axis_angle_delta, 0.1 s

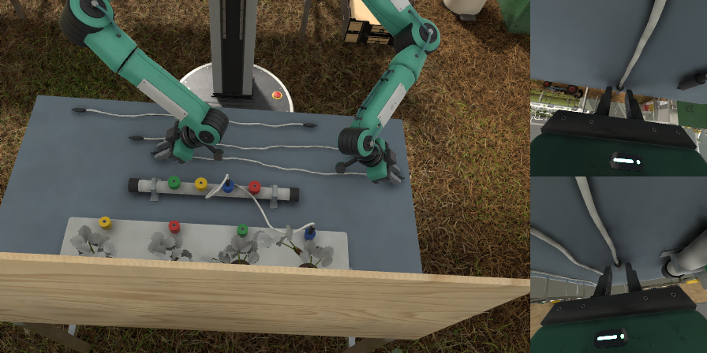R 607 -157 22, -3 -70 -71, 100 -5 0, 25. L 639 500 21, 3 71 -70, -100 4 0, 25. Base. Camera 1253 77 1122, -47 5 -88, -3 100 7

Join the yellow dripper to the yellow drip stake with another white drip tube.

right position: 0.0 0.0 -0.6; rotation: 0.17 -0.12 0.98 0.1
left position: 0.0 -0.1 -0.6; rotation: -0.79 -0.59 -0.18 0.1
base: 0.0 0.0 0.0
